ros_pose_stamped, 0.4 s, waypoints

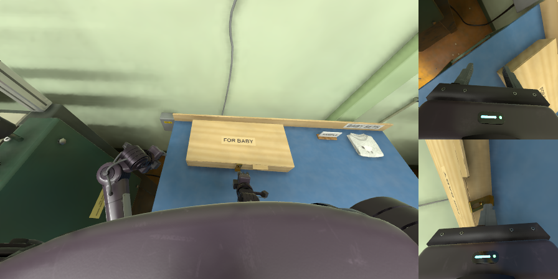R 349 -192 61, 75 -12 -65, -64 11 -76, 0. L 422 208 164, 37 -7 -93, 64 -70 31, 68. Base. Head -6 57. Camera 121 -7 784, 54 -5 -84, -10 -100 0
right_pose: {position: {x: 0.3490, y: -0.1916, z: 0.0610}, orientation: {x: -0.586, y: 0.692, z: -0.321, w: 0.272}}
right_gripper: {position: 0.0000}
left_pose: {position: {x: 0.4222, y: 0.2079, z: 0.1637}, orientation: {x: 0.909, y: 0.371, z: 0.160, w: 0.103}}
left_gripper: {position: 0.0680}
base: {forward: 0.0000, left: 0.0000, turn_left: 0.000}
head: {pan: -0.099, tilt: 1.000}

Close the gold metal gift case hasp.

right_pose: {position: {x: 0.3421, y: -0.1895, z: 0.0665}, orientation: {x: -0.587, y: 0.692, z: -0.320, w: 0.272}}
right_gripper: {position: 0.0002}
left_pose: {position: {x: 0.4222, y: 0.2085, z: 0.1636}, orientation: {x: 0.909, y: 0.371, z: 0.160, w: 0.103}}
left_gripper: {position: 0.1100}
base: {forward: 0.0000, left: 0.0001, turn_left: 0.000}
